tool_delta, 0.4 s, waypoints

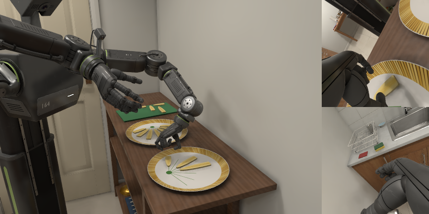R -60 174 618, 89 43 17, 6 25 -97, 81, tips 13 -10 103, 18 89 104, 3 90 105, -11 90 102, -24 88 86. L 13 514 934, 1 98 -21, 100 0 4, 26, tips 13 -13 90, 13 -66 91, 5 -36 60, -9 -35 52, -18 -33 47. Base. Camera 1379, -1 33 94, 100 3 0

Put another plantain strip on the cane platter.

R500499500500500500500 L646534462476494454501t500501500i500499500m500500502r500500503l500500503 B500500500
